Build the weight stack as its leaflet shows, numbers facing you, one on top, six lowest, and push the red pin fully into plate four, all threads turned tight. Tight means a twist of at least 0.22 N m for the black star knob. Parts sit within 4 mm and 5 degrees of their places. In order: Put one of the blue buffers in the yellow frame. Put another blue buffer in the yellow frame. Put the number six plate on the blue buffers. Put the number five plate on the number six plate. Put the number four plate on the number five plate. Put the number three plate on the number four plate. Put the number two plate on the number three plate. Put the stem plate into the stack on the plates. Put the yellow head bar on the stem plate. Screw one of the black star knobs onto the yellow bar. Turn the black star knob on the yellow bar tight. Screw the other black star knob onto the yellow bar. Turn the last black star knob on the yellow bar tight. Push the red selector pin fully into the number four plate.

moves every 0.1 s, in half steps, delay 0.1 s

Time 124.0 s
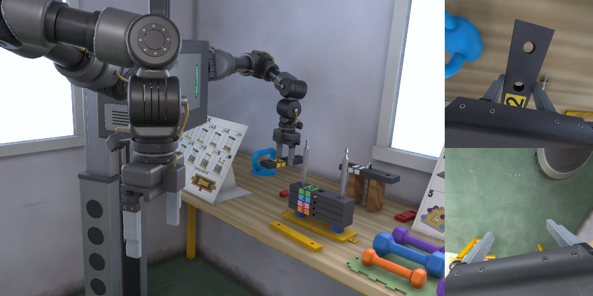C514 R475573399500600500537500593110e417488404 L568611640500600500553500415056e542518689

hold
hold
hold
L496488498
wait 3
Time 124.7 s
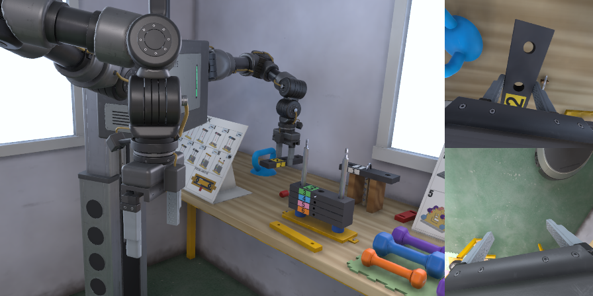C514 R475573399500600500537500593110e417488404 L567611640500600500553500415056e542518689

L499482490500504500500
L501468482500510500500
L504448466500518498500
L507430449500524498500
L508414435500532500500e542450463
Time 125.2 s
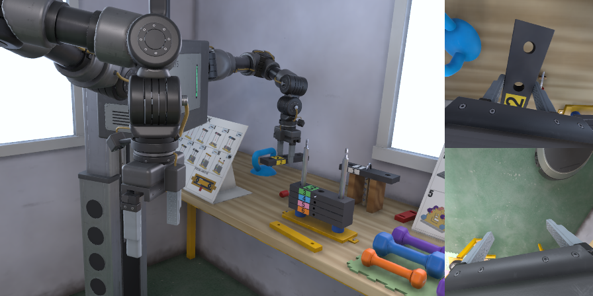C514 R475573399500600500537500593110e417488404 L568607637500600500547500412056e544516687

L510402427500538500500e549428447
L511398425500540500500e545416445
L511398425500540500500e538408440
L510400427500538500500e528402438
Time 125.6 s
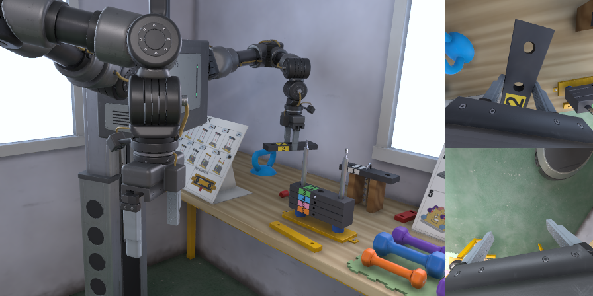C514 R475573399500600500537500593110e417488404 L570589622500600500523500403056e553504678

L510398427500538498500e520402433
L509400425500538498500e516412431
L511406421500540498500e512414427
L513420415500540500500e509416421
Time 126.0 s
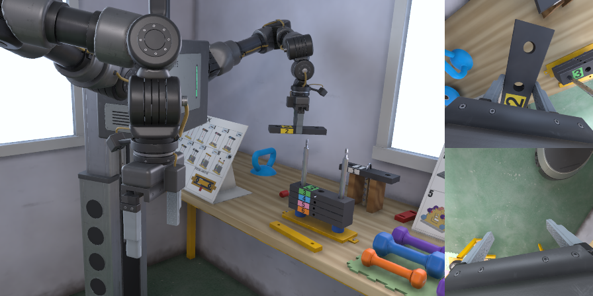C514 R475573399500600500537500593110e417488404 L572570608500600500495500400056e558485664

L514434409500538500500e513430413
L514456403500536500500e518452409
L514470397498536498500e522468404
L514484397498536498500e522478400
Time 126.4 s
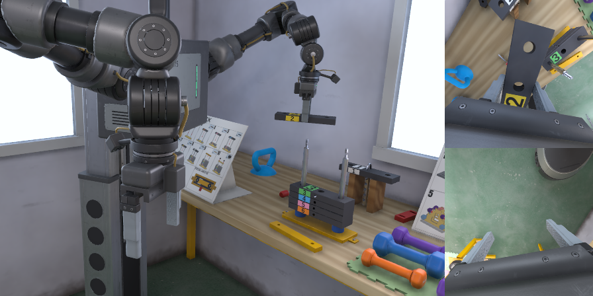C514 R475573399500600500537500593110e417488404 L575558589499600500467500406056e561471646

L516490397500534498500e520486401
L514494401500532500500e516492401
L512494403498532500500e512494405
L511498413498530500500e509498415
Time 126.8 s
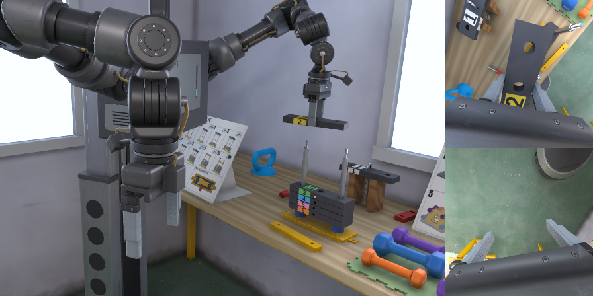C514 R475574399500600500537500593110e417488404 L578557567500600500444500417056e565469625

L511504425500526498500e509512423
L508510441500520498500e508518437
L507514453500516500500e507516451
L504518466498510500500e506514464
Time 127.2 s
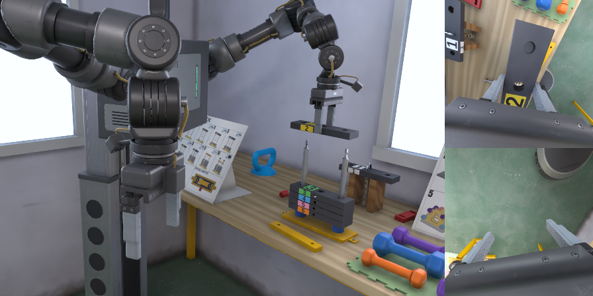C514 R475574399500600500537500593110e417488404 L580560550500600501428500430056e567471608

L503520478498506498500e507516476
L499522490500504498500e507516484
L498520498500502500500e505514490
L498518502e506512496
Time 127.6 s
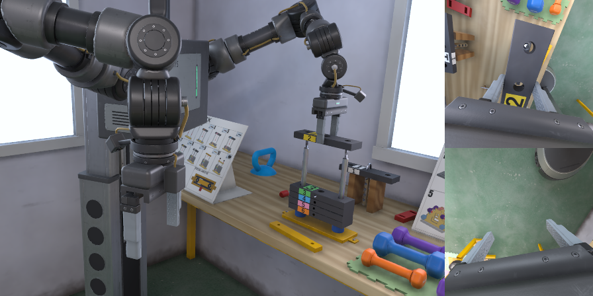C514 R475574399500600500537500593110e417488404 L581567545500600500424500435056e569476602

L498510502e504508498
L498502500e500500498
L496498502e500502498
Le498498498
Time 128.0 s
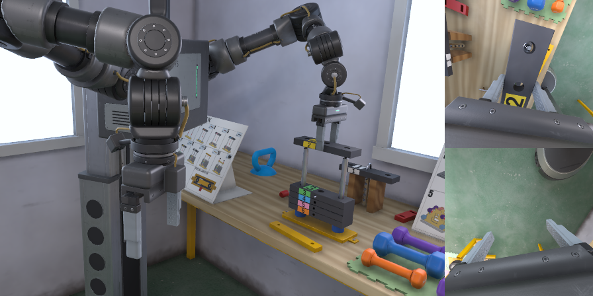C514 R475574399500600500537500593110e417488404 L581571545500600500424500435056e570478602

hold
hold
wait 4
L496488502
hold
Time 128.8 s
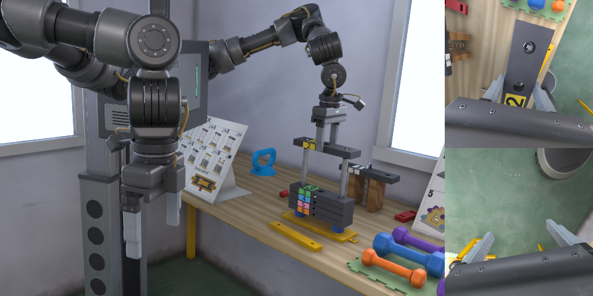C514 R475574399500600500537500593110e417488404 L581572545500600500424500435056e570479602

hold
hold
L498492500
L498496500
L498504500
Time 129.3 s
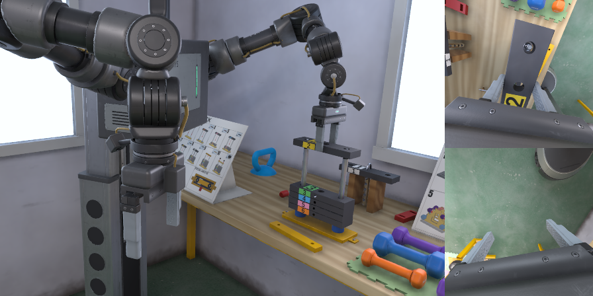C514 R475574399500600500537500593110e417488404 L581572545500600500424500435056e570479602

L498510502
L498520502e506514494
L498532500e507522492
L496550500498502500500e512534493
